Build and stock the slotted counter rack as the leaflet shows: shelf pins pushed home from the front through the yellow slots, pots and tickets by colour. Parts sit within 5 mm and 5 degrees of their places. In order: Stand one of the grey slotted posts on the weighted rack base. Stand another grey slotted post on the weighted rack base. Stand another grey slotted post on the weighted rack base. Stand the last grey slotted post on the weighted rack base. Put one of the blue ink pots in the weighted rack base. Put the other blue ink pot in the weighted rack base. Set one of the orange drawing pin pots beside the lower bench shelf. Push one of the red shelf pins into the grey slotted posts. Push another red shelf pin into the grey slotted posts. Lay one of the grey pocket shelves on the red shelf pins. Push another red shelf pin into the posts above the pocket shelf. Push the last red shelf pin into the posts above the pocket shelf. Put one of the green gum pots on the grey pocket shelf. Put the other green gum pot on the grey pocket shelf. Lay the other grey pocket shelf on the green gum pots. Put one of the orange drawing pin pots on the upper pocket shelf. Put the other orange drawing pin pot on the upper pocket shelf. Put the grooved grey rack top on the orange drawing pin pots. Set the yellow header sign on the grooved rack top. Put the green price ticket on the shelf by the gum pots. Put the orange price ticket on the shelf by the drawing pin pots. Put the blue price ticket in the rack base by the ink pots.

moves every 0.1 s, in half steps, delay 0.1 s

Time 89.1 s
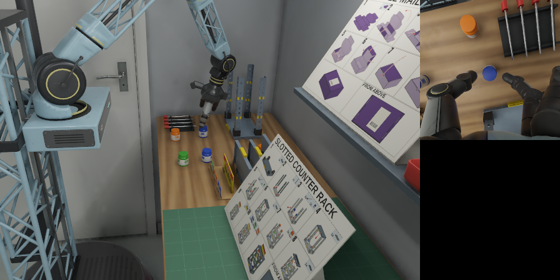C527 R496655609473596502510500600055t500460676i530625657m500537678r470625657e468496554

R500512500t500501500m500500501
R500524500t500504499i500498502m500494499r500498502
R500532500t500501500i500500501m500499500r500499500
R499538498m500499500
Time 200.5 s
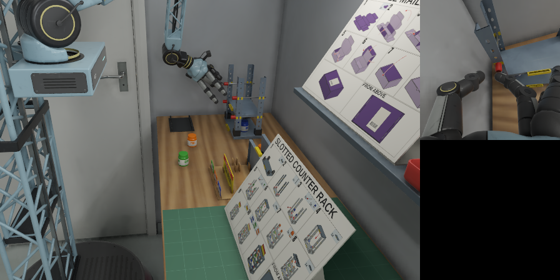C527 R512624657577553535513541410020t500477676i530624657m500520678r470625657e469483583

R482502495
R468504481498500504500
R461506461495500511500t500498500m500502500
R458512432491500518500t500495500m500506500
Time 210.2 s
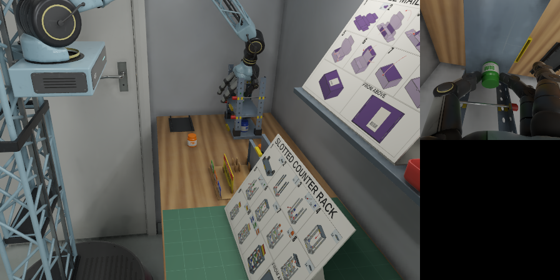C527 R539637646488594532406499467034t500471676i530598676m500528678r470596676e472491585

hold
Rt500506498m500488497
Rt500501500m500499500
Rt500499500m500501500
hold
R500500500t500499500m500501500
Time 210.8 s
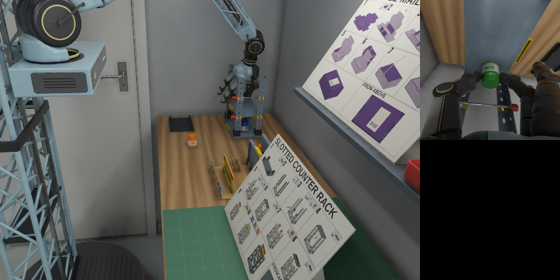C527 R539637646488594532406499467038t500469676i530598676m500530678r470596676e473492585

Rt500499500
Rt500495500i500502499m500504500r500502499
Rt500490500i500514492m500508500r500514492
Rt500492500i500516490m500506500r500517491
Ri500515490r500516490
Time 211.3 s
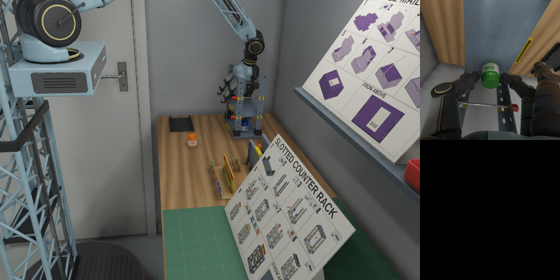C527 R539637646488594532406499467050t500463676i530605671m500536678r470603672e473491585

Ri500513490r500514491
R499494498i500511491r500512491
R499482498i500508493r500508493
R500458500
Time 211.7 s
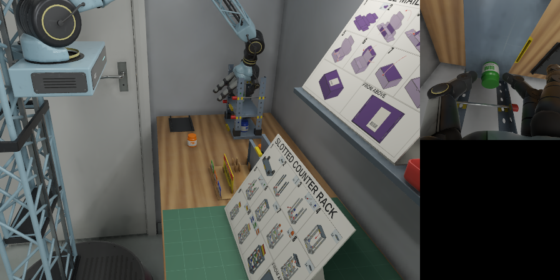C527 R539636646488594532406499467054t500460676i530621660m500538678r470622660e472490584

R500432500498500501500r500504496
R500402500r500505496
R499380498i500501500
R498366494500498500500r500504496
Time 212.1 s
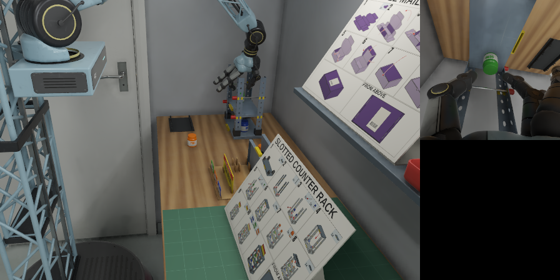C527 R539621646488594532406499467055t500460676i530624657m500538678r470622659e467479582

R500366486500496500500
R506382459496484498500r500501499
R513406426492472496500
R521436392490460492500
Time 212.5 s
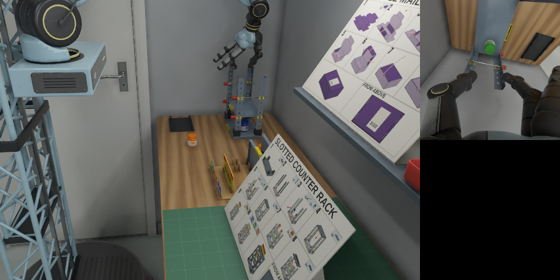C527 R539595640488595530408501460055t500460676i530625657m500538678r470625657e461464576

R523462371490450492500
R527486361488446493500
R531506363488446493500
R532528369488446496500
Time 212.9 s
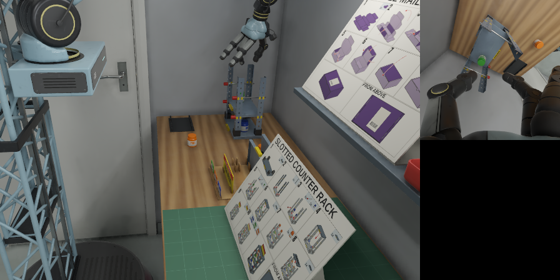C527 R544588614485597519427502432055t500460676i530625657m500538678r470625657e464458565

R535544373488444496500
R539560372489444498500
R540568374490444500500
R540572374489444502500
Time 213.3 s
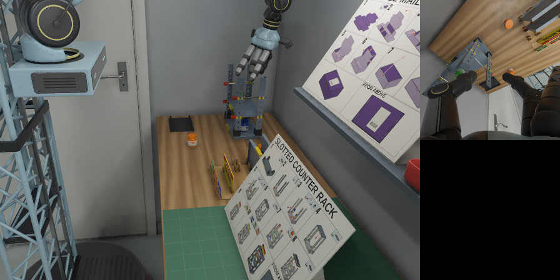C527 R552598588483598506459498409055t500460676i530625657m500538678r470625657e474463559

R541570375489444502500
R541570375491444504500
R540572374491444504500
R540572374490444507500
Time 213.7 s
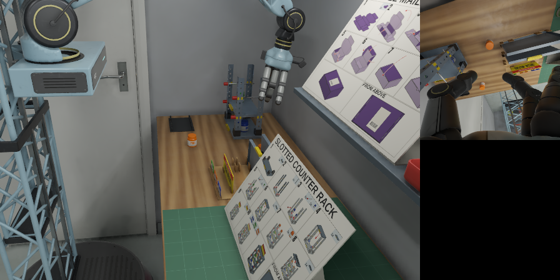C527 R559610566481598494493493401055t500460676i530625657m500538678r470625657e483471553

R540570377490444510500
R542572373491444511500
R543576367492442513500
R543576364491442516500
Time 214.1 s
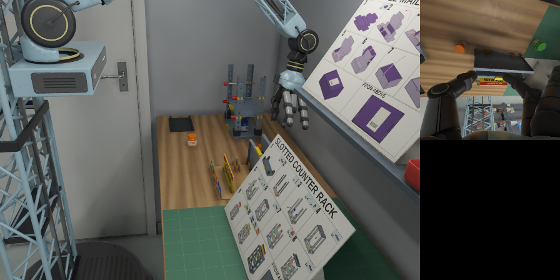C527 R569627537479596479538488408055t500460676i530625657m500538678r470625657e497487543

R542574370491444516500
R541572375492446517500
R541572375492448517500
R538568382491450518500
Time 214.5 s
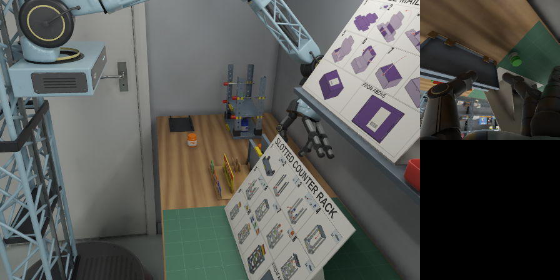C527 R577642510478592466572492431055t500460676i530625657m500538678r470625657e506504532

R534562393492454517500
R526548417495464513500
R518532442497476509500
R511516471496486505500
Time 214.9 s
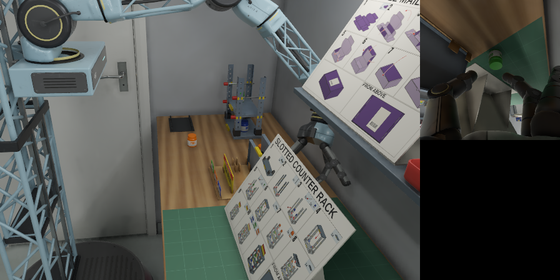C527 R583652491478588457588498453055t500460676i530625657m500538678r470625657e510516526

R505506489
hold
hold
R498506501t500502500m500498500
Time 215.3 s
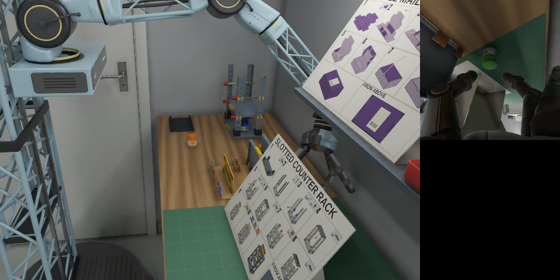C527 R585654487479586454591500458055t500460676i530625657m500538678r470625657e511520524

R499516503m500497500
R499528503t500506499i500498502m500491498r500496503
R499536503t500503500i500500499m500498500r500499500
R499544503t500505499i500499500m500494499r500499501
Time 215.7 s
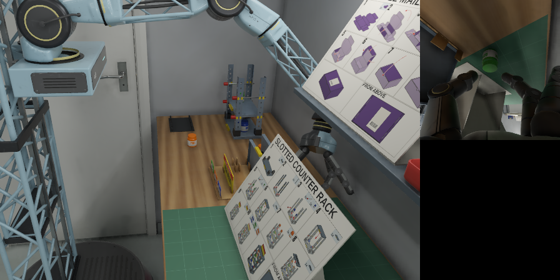C527 R585658488479586454591500458046t500463676i530624658m500532677r470623659e511524525

R499542503t500500501i500502498m500502501r500503498
R498532501t500499500
R500518500502500499500i500505496
R500508500i500504496
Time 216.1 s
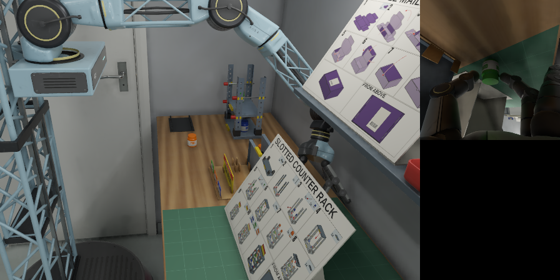C527 R585665488479586454591500458045t500464676i530622660m500533678r470625657e512529524

Ri500502498
hold
Rt500503500m500496500
Rt500505500m500495500
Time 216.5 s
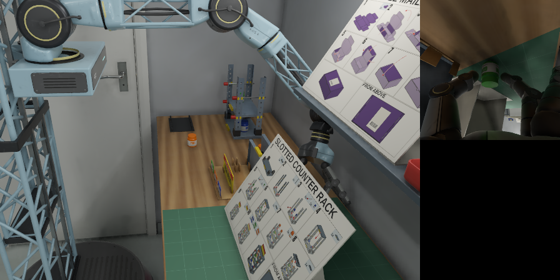C527 R585666488479587455591500458047t500464676i530625657m500533678r470625657e512530524

Rm500495500
Rt500504500m500495500
Rt500504500m500495500
Rt500501500m500497499
Rt500506498i500495504m500489496r500497503
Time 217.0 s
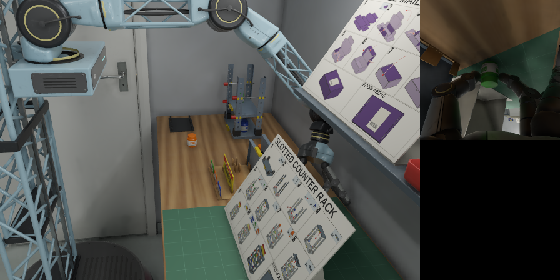C527 R585666488479587455591500458037t500468676i530625657m500528679r470625657e512530524

Rt500511497i500493506m500482494r500493506
Rt500513496i500493506m500480493r500491508
Rt500514496i500492506m500480493r500492506
Ri500492506r500492506
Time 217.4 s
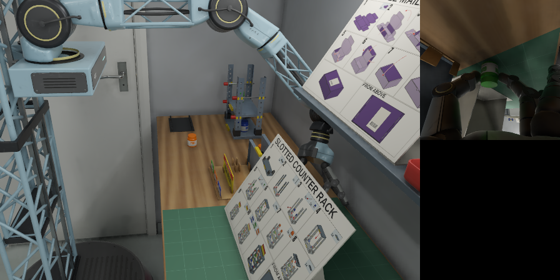C527 R585666488479587455591500458034t500469675i530618662m500526678r470618663e512530524

Ri500492506r500492506
Ri500492505r500492505
R500494500i500492505r500493504
R498484501i500492505
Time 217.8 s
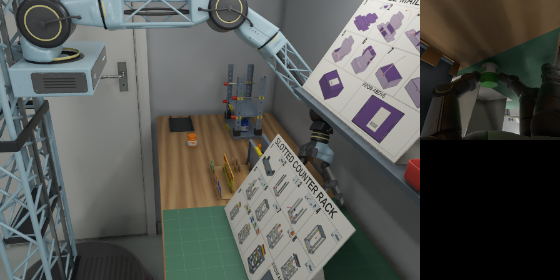C527 R585666488479587455591500458034t500469675i530608670m500527678r470607670e512530524

R498468508i500492505r500494503
R493450519500496500500i500494503r500493504
R488428539500494500500
R479412562500490500500r500495502
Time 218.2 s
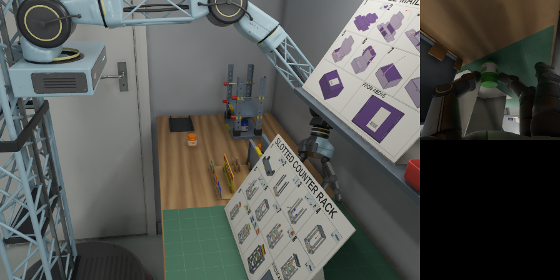C527 R584659491480587455591500459034t500469675i530599675m500527678r470600674e510519528

R474400583500488500500i500497501r500498501e468394549
R470396595500486500500r500498501
R466396600501484502500i500497501r500498501
R466396603501484502500
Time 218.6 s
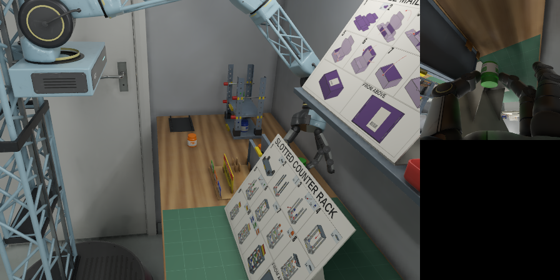C527 R579642505484587453594499467034t500469675i530596676m500527678r470597676e505503535

R467398602501486502500
R471402597501486502500
R472404594501486502500
R469402596499486503500
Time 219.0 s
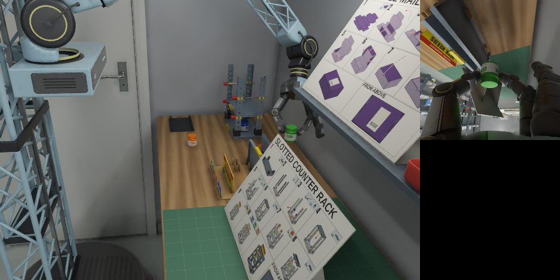C527 R572619527491588453598499479034t500469675i530595676m500527678r470595676e491480548

R467400602498486501500
R467404605500484500500
R466418610501484502500
R462436615499484503500
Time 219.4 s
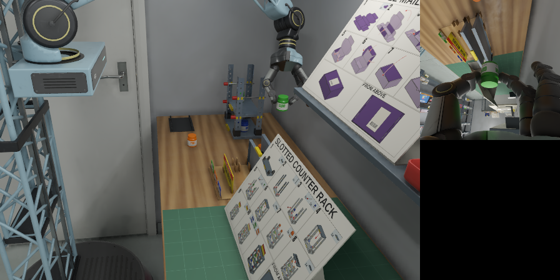C527 R565599548496588452600499490034t500469675i530595676m500527678r470595676e478466555

R462460622498486501500
R463480627498486501500
R459494629498486501500
R458502635498484501500
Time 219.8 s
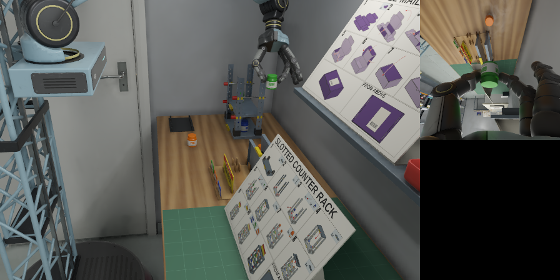C527 R557592573501587452600499501034t500469675i530595676m500527678r470595676e471465566

R457500640498484501500e475524556
R456500641498484501500
R458506630500486500500
R462514615499488498500
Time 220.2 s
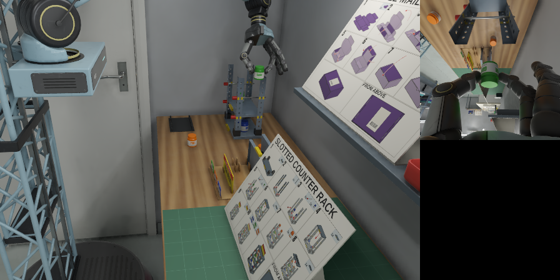C527 R549592601506587451599500512034t500469675i530595676m500527678r470595676e465471577

R471534592499490498500
R480558567500492500500
R489586541500494500500
R497604517
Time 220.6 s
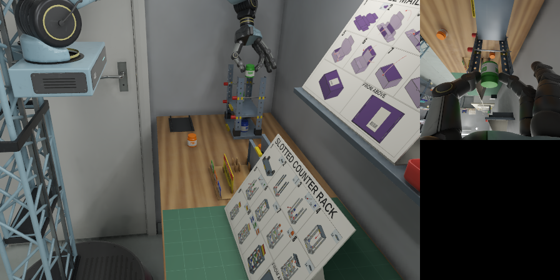C527 R543600619509586451598500518034t500469675i530595676m500527678r470595676e464482587

R498614504
R502610499
R501596497
R501574497
